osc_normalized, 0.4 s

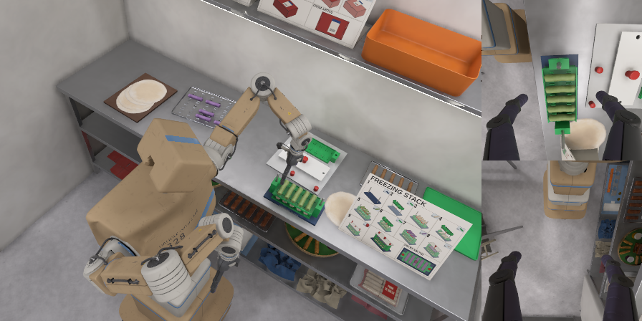R 282 -37 242, 0 0 -100, 0 100 0, 126, tips 0 -74 146, 0 74 147. L 254 511 179, 0 1 -100, 0 100 1, 111, tips 0 64 146, 0 -64 147. Base. Camera 479 -456 1414, -27 56 -78, 84 53 9

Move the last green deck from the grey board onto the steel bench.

[0.019, 0.027, -0.004, -0.006, 0.004, 0.000, -1.00, 0.000, 0.000, 0.000, 0.000, 0.000, 0.000, 0.018, 0.026, -0.017, -0.006, 0.004, 0.000, -0.78, 0.000, 0.000, 0.000, 0.000, 0.000, 0.000, 0.257, 0.452, 0.000]
